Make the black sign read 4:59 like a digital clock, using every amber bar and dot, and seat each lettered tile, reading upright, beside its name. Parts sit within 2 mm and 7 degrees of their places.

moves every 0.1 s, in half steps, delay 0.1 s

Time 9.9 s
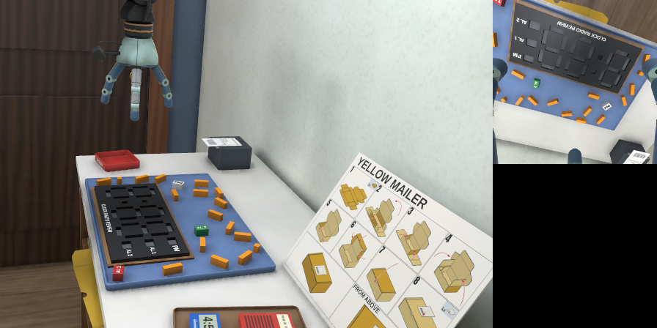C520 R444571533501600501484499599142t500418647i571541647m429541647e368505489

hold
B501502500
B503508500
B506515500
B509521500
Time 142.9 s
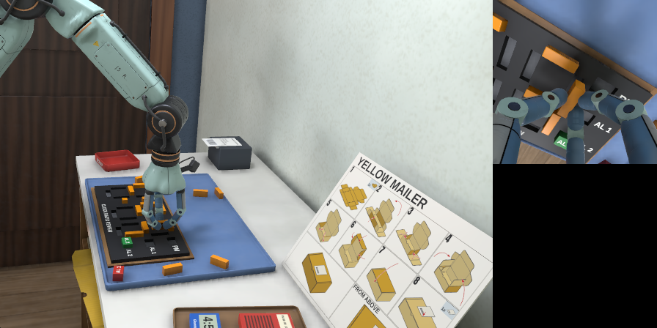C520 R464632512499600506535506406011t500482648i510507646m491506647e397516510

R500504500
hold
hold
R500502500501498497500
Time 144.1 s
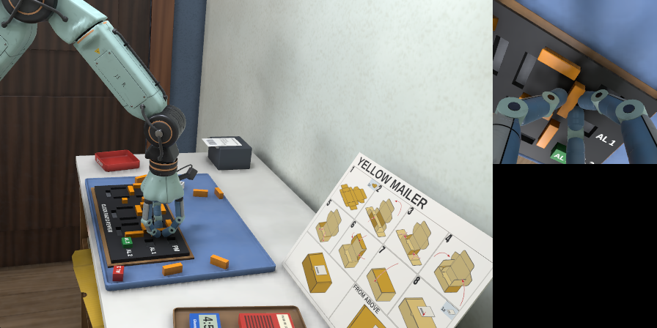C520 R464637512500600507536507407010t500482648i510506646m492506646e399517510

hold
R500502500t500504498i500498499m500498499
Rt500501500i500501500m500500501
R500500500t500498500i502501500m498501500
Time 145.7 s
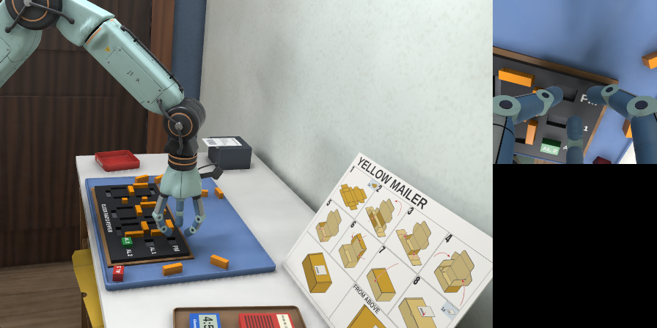C520 R477630504501600505503505400031t500477647i520511647m479512646e403520508

R601508435494572500500
R576516450496556501500
R550520467496536501500
R525512486497518499500
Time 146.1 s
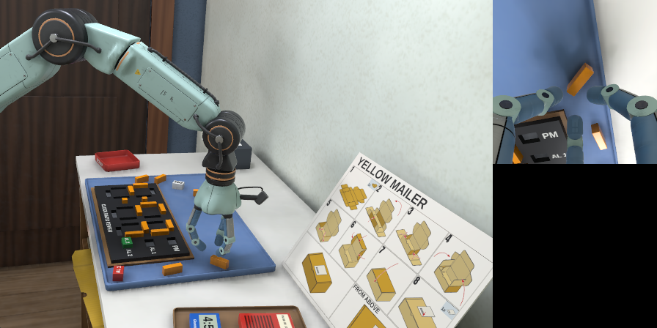C520 R497633491500600501456501410030t500477647i520511647m480512646e418536501

R508504498
hold
hold
R500512500500502500500
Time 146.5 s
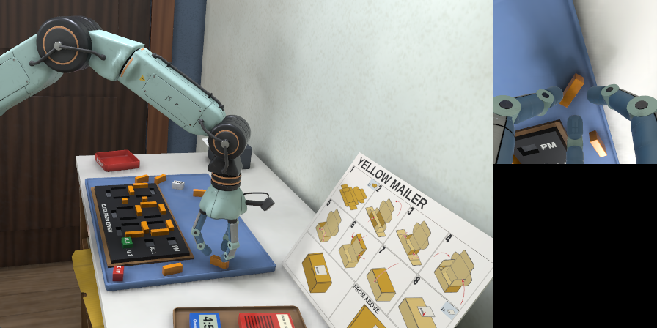C520 R498633490501600501453501412030t500477647i520511647m480512646e419537501

R500520500498502501500
R501520502
R499518503t500506500i496498500m504498500
R500512500
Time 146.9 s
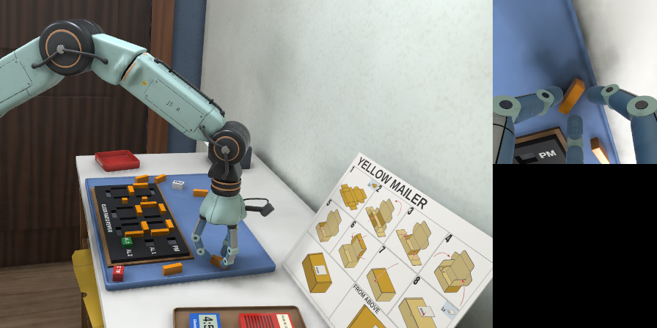C520 R498637490501600500453500412030t500477647i520511647m480512646e420538501

Rt500506499i496498500m504498500
R500500500t500506500i495497500m504498500
Rt500506500m504497500
R500500500t500500499i500499500m504497500
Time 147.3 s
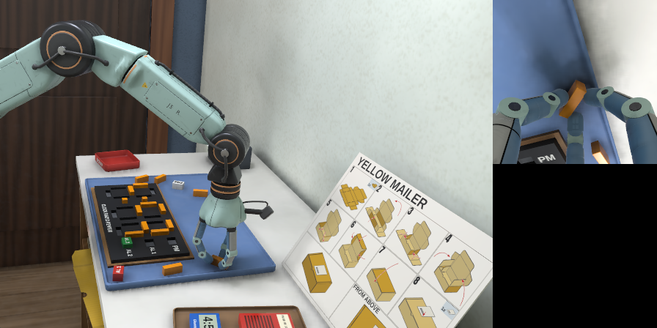C520 R498638490501600500453500412019t500484647i515509647m485510647e420539501

Rt500499499m505496500
R500498500i501500499m505496499
R500480500t500504499i497498499m502498499
R496462501500502500500t500508497i493496497m504497497
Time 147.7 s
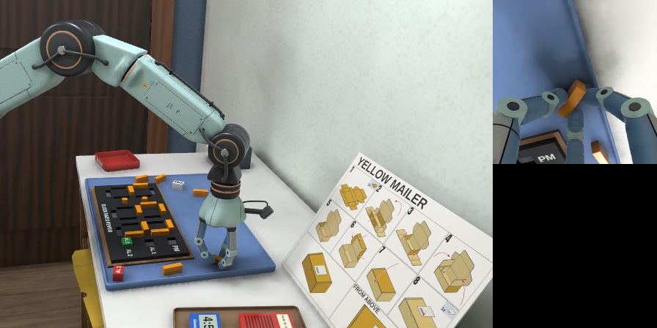C520 R498638490501600500453500412017t500482647i515509647m489507647e420539501

R471458509502510499500m503497497
R444464521502520499500i496496498
R418474531502528499500i497496498m503496498
R401486539502534499500
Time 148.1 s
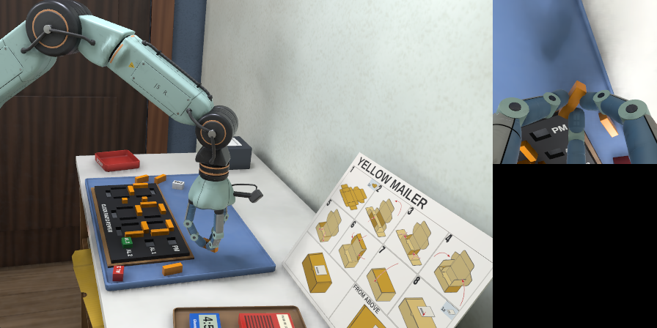C520 R490629494502600501443502418012t500484647i511508645m490508646e413530503

R395492539504538499500
R393496539504538499500
R394500541504536499500
R394502541503536501500
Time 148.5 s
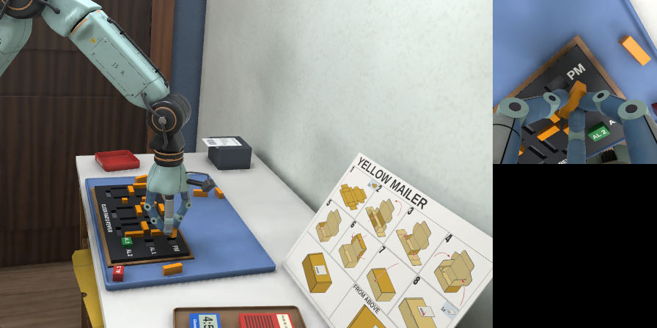C520 R466628502505600503423505437011t500484647i510508645m491508645e397515507

R393504539503536501500
R399508538504534499500
R420514531502528499500
R447518519500518500500
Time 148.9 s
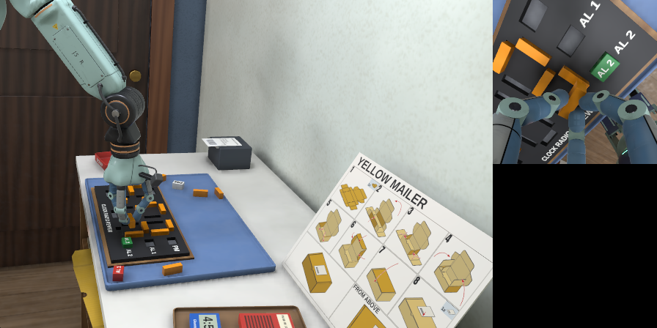C520 R444630511507600504409508460011t500484647i510508645m491508645e380506510

R476522510501508502500
R494524502
R500516500
hold
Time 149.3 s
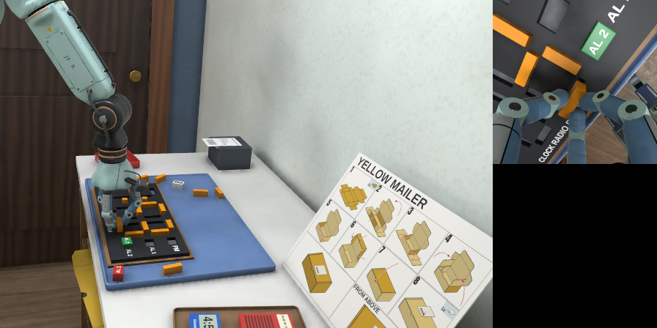C520 R439635513506600503407507465011t500484647i510508645m491508645e379506511

hold
R502500499499500498500
R504504499
R502506499499502498500
R500508500
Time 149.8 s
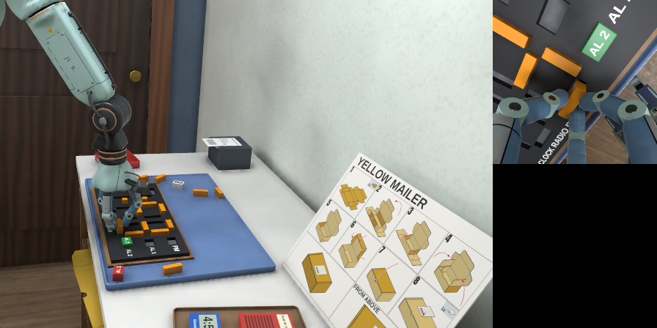C520 R439635513507600503407508465011t500484647i510508645m491508645e380506511

R500512500
R500512500
hold
R500502500
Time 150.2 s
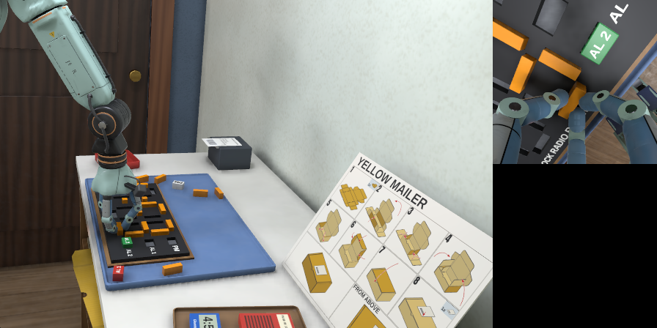C520 R439637513508600503406508466011t500484647i510508645m491508645e381507511

hold
hold
R500500500t500503499i499498500m501498500
R500498500t500499500i499500500m500499500
Rt500498500i502501500m498501500
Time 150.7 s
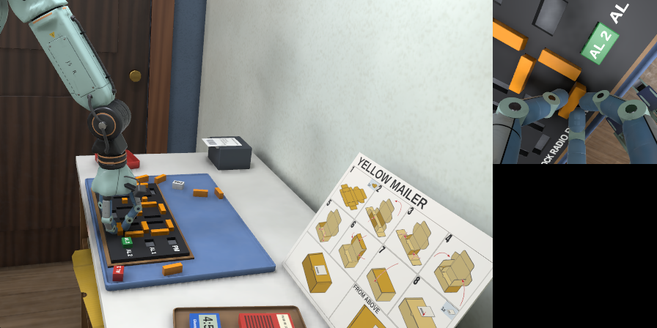C520 R439637513508600503406508466011t500483647i510508645m491508646e381507511

Rt500496500i504502500m496502500
Rt500494499i508504500m491504500
Ri507503501m491503501
Rt500498499i506501501
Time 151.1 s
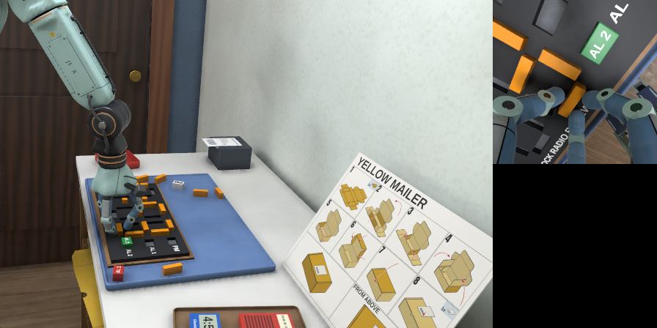C520 R439637513508600503406508466025t500477647i516511645m484511646e381506511

R500498500t500498500i505501501m495502501
R500484500i504501501m495502501
R503468495500496500500
R507470477499476503500m498500500
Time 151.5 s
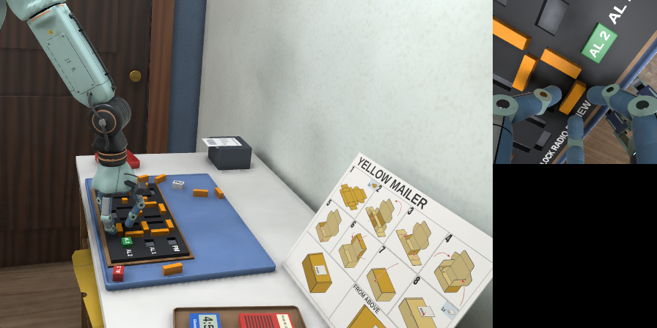C520 R439635513508600503407508465033t500475647i520512646m479513647e380506511

R512482454499454503500
R517490431499434503500
R521494415497420503500
R523498410497414503500
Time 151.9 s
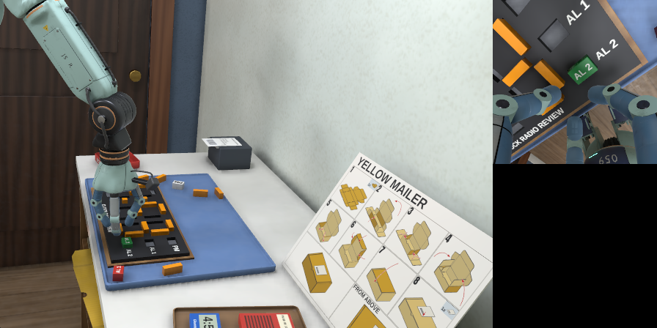C520 R443630498504600504433506426034t500475647i521512647m478512646e381506507

R523500410496412501500
R523504410494410500500
R521508415494414500500
R516514434496434499500
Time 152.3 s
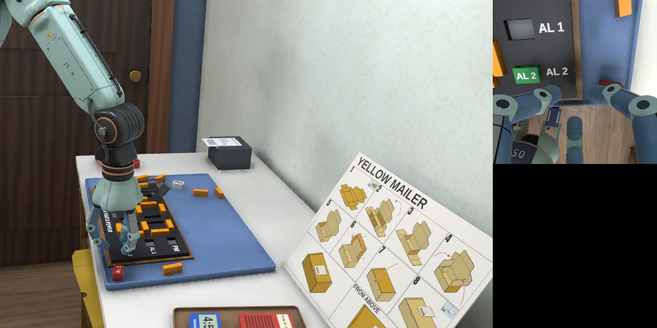C520 R447631481501600503486503401034t500475647i521512647m478512646e386509502

R511520456496458499500
R506514479497478499500
hold
hold
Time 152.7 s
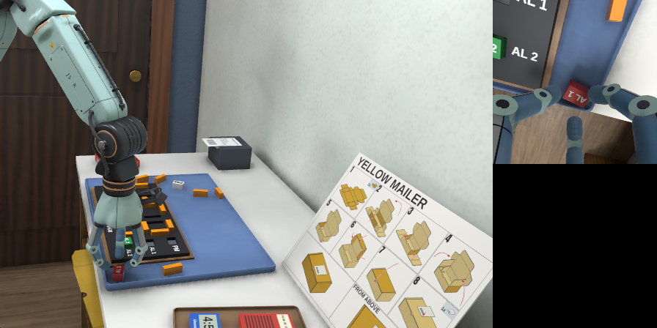C520 R449634472501600501514501401034t500475647i521512647m478512646e391512498

R500500500498500501500
R500500500
hold
R500502500
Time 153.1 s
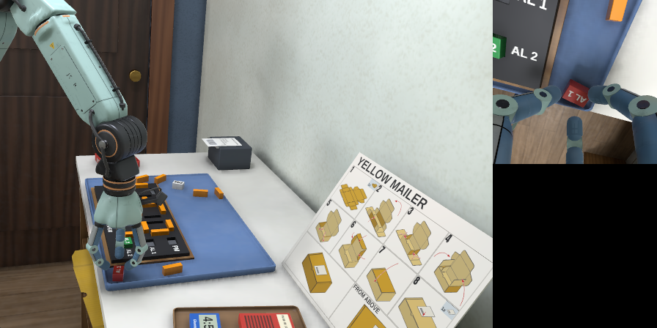C520 R449634472501600500514500401034t500475647i521512647m478512646e391512498

R500510500
R500516500
R502518499
R500518500t500505500i496497500m504498500
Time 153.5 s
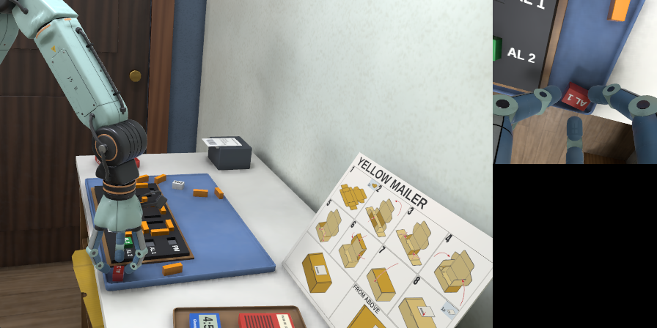C520 R449636472501600500514500401034t500475647i521512647m478512646e392513498

R500512500
Rt500505500i495497500m504498500
Rt500505500i495498500m504498500
Rt500505500i495498500m504498500
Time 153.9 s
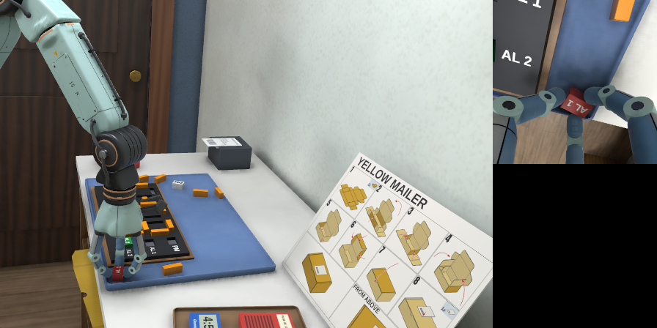C520 R449638472501600500514500401024t500480647i517509647m482510647e394514497

Rt500501500i499499500m501500500
Rt500503498i495497497m505497497
R500498500t500504497i493496496m506497497
R500482500
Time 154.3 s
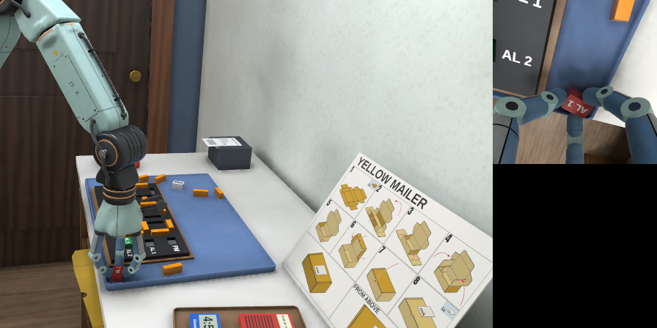C520 R449638472501600500514500401021t500482647i516509647m483509646e394514497

R501462502500496500500i494497497
R502460508500476500500t500504499
R504468513500454500500
R509482520500436500500
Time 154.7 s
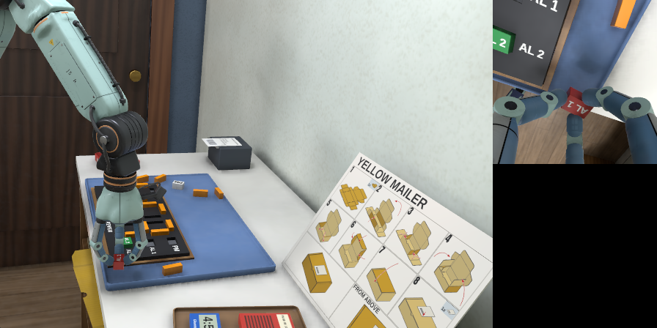C520 R450630474501600500532500405021t500482646i515509646m483509646e389511499

R510494524501420502500
R509498527501414502500
R509498529502414499500
R509498527502414499500
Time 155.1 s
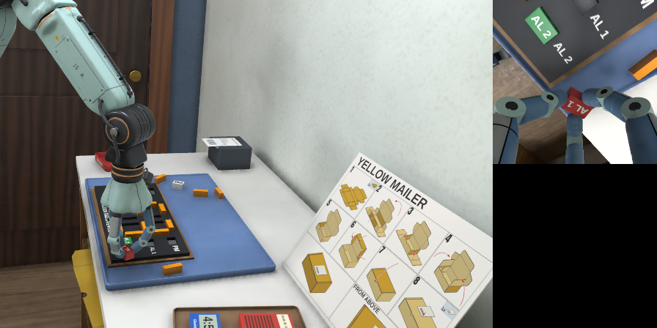C520 R452629480500600501581500442021t500482646i515509646m483509646e389511501

R509498527500412500500
R511500526500412500500
R511500528500412500500
R509500527500414500500
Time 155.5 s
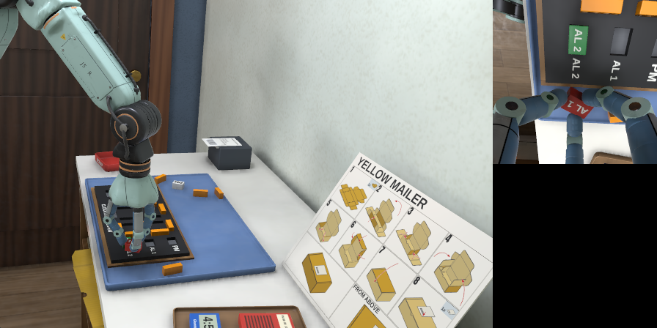C520 R454629486500600500600500506021t500482646i515509646m483509646e390511503

R509500527500414500500
R509500527500412500500
R509500529502412499500
R509502529502412499500
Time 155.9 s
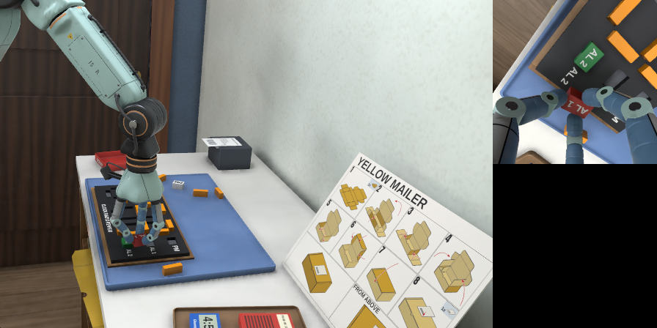C520 R456629491500600500580500560021t500482646i515509646m483509646e390511505

R509502527500412500500
R511502526500414500500
R511502526502414499500
R509502527502414499500
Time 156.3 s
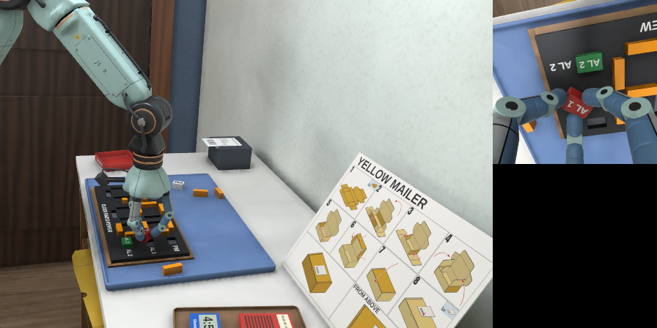C520 R458630497500600500525500597021t500482647i515509646m483509646e391512506

R509504527501416497500
R507508521501436497500
R504512513500458500500
R502518506500478500500
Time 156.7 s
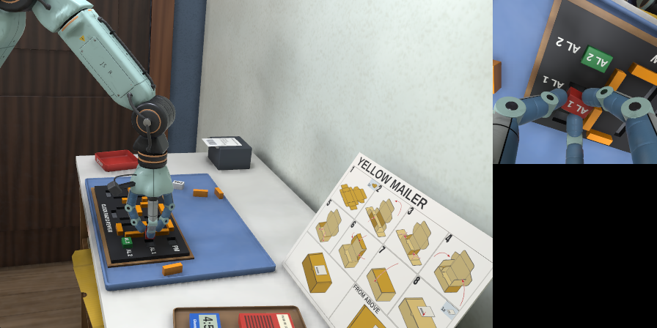C520 R460631502501600501471500596021t500482647i515509646m483509646e393513508

R501522502
R500516500
hold
hold
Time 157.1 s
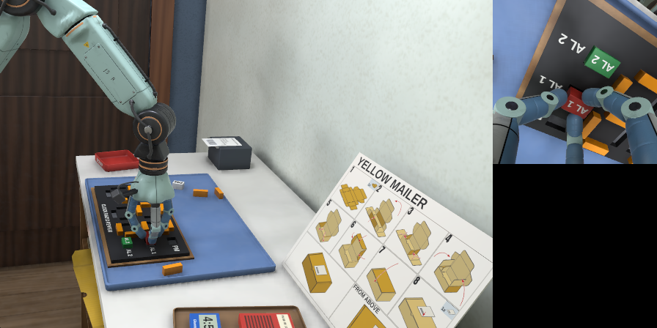C520 R460635503501600501466500594021t500482647i515509646m483509646e395514508

hold
R497498499498496501500
R497500499498492501500
R500504500
R500508500
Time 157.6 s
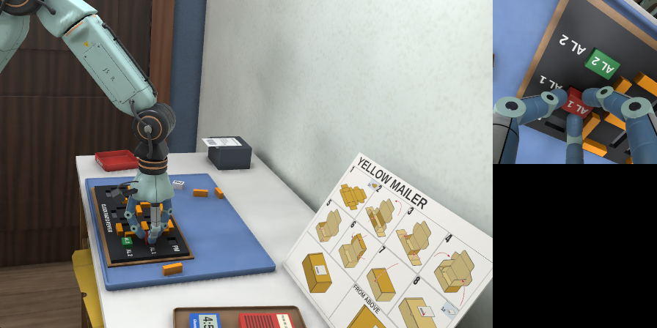C520 R460635503501600500462501593021t500482647i515509646m483509646e395514508

R500512500
R500512500
hold
R500502500
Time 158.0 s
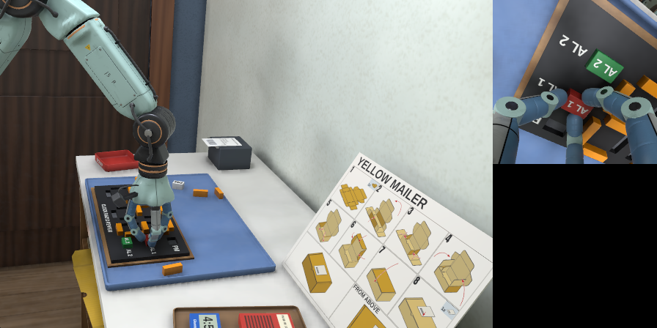C520 R460637503501600500462501593021t500482646i515509646m483509646e396515508

hold
hold
Rt500502499i497499499m503499499
R500498500t500500499i499500500m501500500
Rt500498500i502501500m498501500
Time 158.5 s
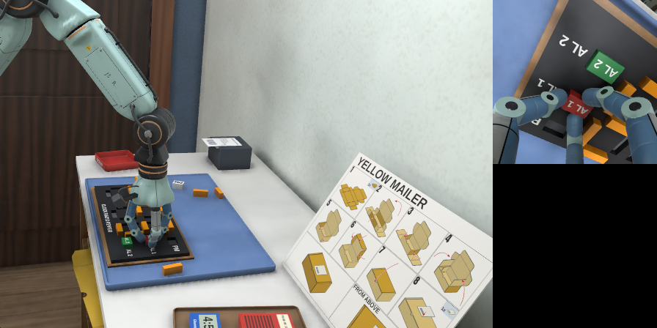C520 R460637503501600500462501593022t500482646i516509647m483510647e396515508

Rt500496500i504502500m496502500
Rt500494500i506503499m495503499
Rt500495500m497502500
Ri503502500
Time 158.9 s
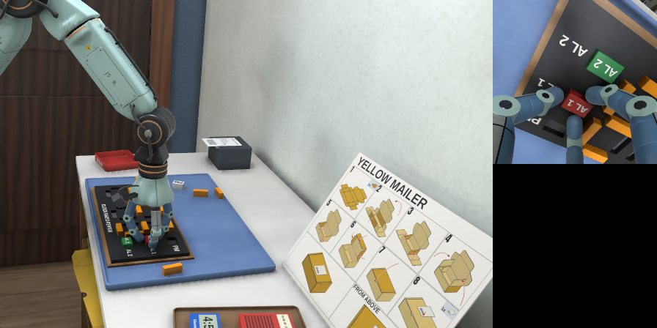C520 R460637503501600500462501593033t500476646i521512646m478512646e396515508

R500496500t500501500i500501500
R500484500t500504499i495497499m505498499
R503470495t500502500i498499500m502499500
R517472475500496500500t500502499i497498499m504498499
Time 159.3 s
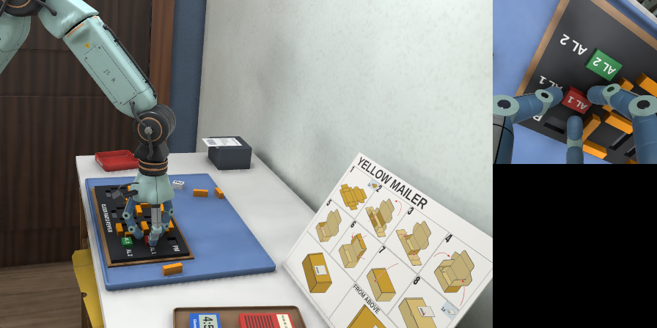C520 R460634502501600500462501593029t500478646i520511646m480512646e395514508

R534482451500492500500t500499501i501501501m499500501
R552494426500488500500
R560502415502486499500
R549512431502488499500
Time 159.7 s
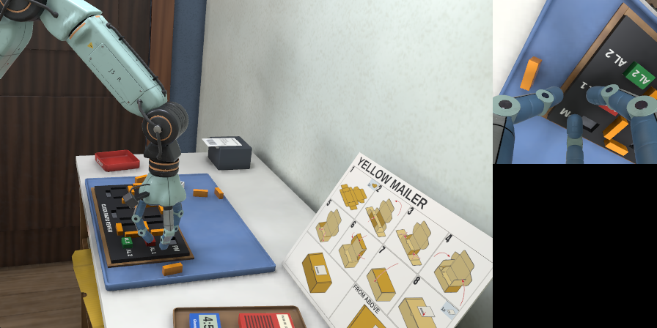C520 R469631490501600500456500590030t500477647i520511647m480511647e398516504

R531518454500492500500
R516512478
R504504494
hold
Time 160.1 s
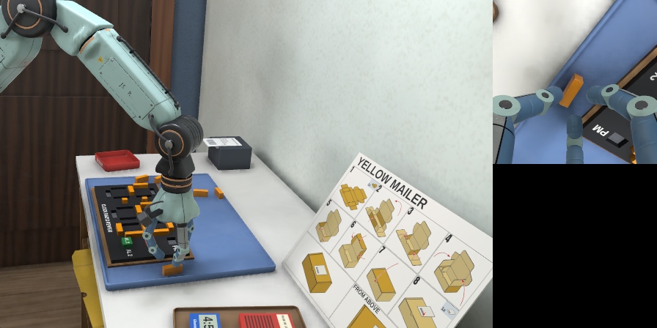C520 R475633481501600501452499587030t500477647i520512647m480511647e405522499

hold
R503510501500498500500
R503520501
R502522499
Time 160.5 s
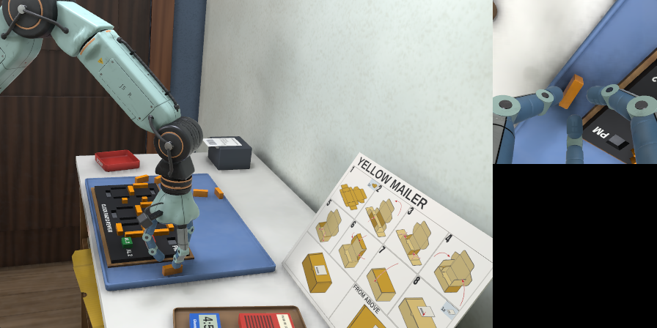C520 R475636482501600501451500587030t500477647i520512647m480511647e406523499

R500516500t500506500i496497500m505497500
R500510500
R500506500t500506500i495497500m505497500
Rt500506500i495498500m506497500
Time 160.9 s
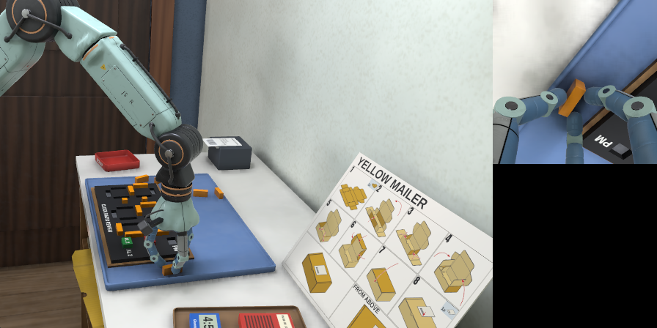C520 R475638481501600501451500587020t500482647i516509647m484509647e407524499

Rt500501500i495497500m503498500
Ri495497499m501500499
Ri494496499
R500498500
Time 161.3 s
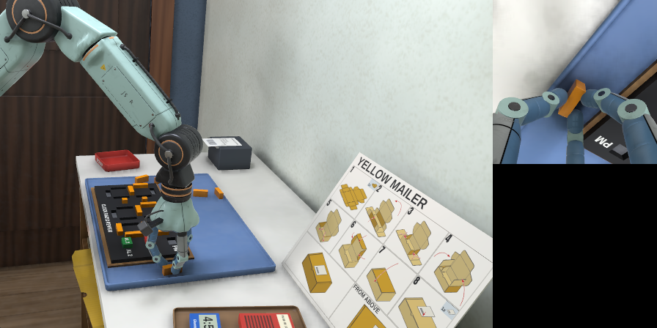C520 R475638481501600501451500587016t500482648i512508647m486509647e407524499

R500480500t500501499i495496499
R497462505t500505498i497497498m503498499
R490458528497502499500t500508497i495496497m506496497
R481464557497504499500i496496497
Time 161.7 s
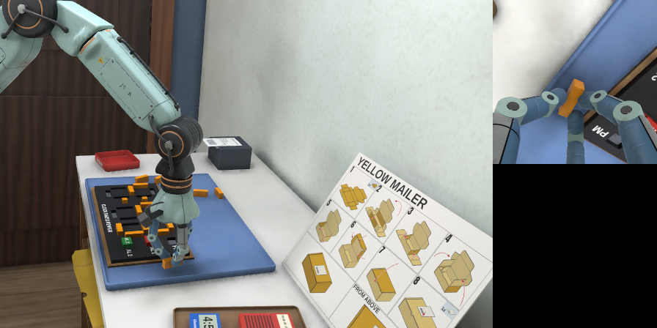C520 R474633483501600501451500587013t500483647i509507647m487508646e405522499

R472476581497508499500m503496498
R465488598497510499500t500506498i498495498m500497500
R462494607497510499500
R462500607497510499500
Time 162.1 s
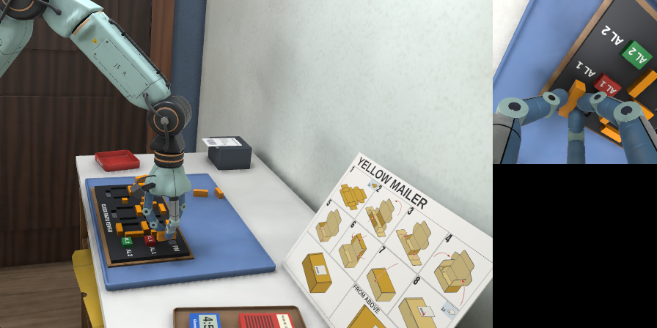C520 R468628502503600498457503590010t500483647i508507646m490508645e397516507

R463504607497510499500
R464508602497510499500t500506497i499494498m500496499
R471512579497508499500
R481516551
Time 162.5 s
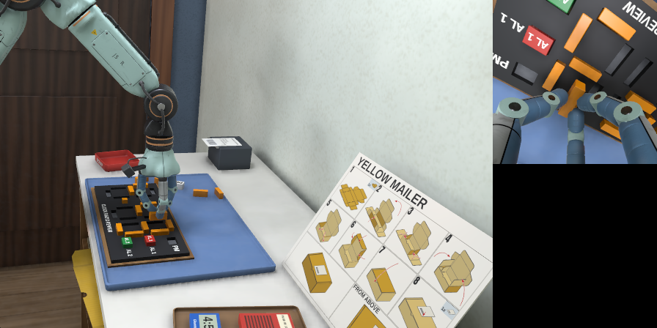C520 R459630526504600495464507593011t500483647i508506646m490507645e391512517

R491522524501502502500
R498524507
R500516500
R499504498502500499500
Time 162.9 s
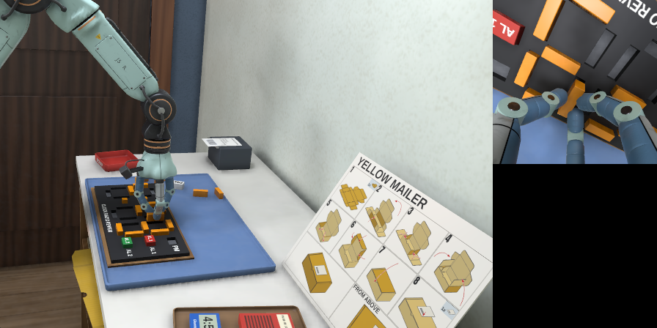C520 R458634529503600495465506593010t500483647i508506646m490507645e393514518

hold
R500500500
Rt500507497i500495499m499497500
R500502500497502499500
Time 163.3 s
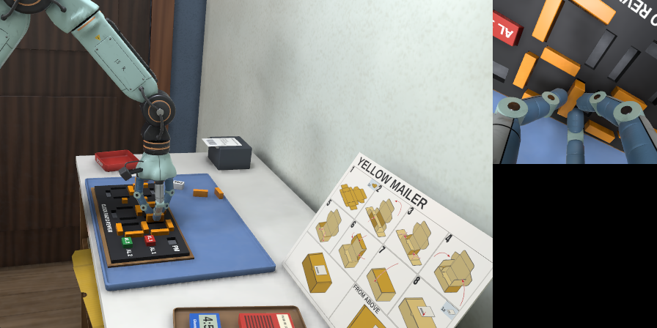C520 R458634529504600495465506594011t500483647i508506646m490507645e393513518

R500502500497502497500
R500506500
R500508500
R500512500
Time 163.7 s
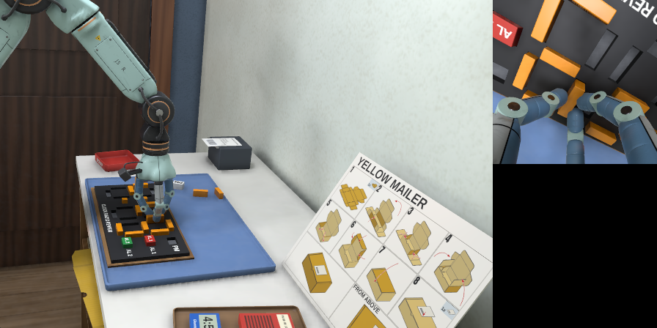C520 R458636529505600494466507594011t500483647i508506646m489507646e394514518

R500512500
R500508500
hold
hold
R500500500t500504499i500497500m500498500
